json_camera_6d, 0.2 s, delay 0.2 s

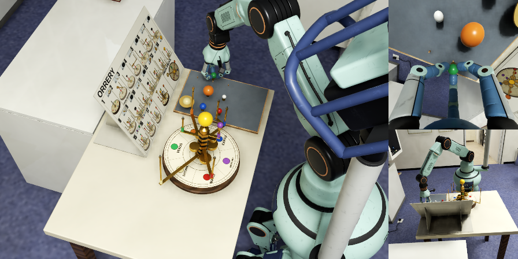R 72 -203 1629, -5 57 82, -94 -31 17, 17, tips 0 -17 145, 14 8 145, -14 8 145. Base. Camera 1265, 4 -57 -82
{"arm": {"position": [0.072, -0.203, 1.629], "rotation": [-0.350, 0.758, -0.550, -0.935, -0.312, 0.165], "gripper": 0.017, "thumb": [0.000, -0.017, 0.145], "index": [0.014, 0.008, 0.145], "middle": [-0.014, 0.008, 0.145]}, "base": [0.000, 0.000, 0.000]}

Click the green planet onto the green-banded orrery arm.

{"arm": {"position": [0.074, -0.238, 1.575], "rotation": [-0.350, 0.757, -0.551, -0.936, -0.312, 0.166], "gripper": 0.002, "thumb": [0.000, -0.006, 0.140], "index": [0.000, 0.000, 0.136], "middle": [0.000, 0.000, 0.136]}, "base": [0.000, 0.000, 0.000]}
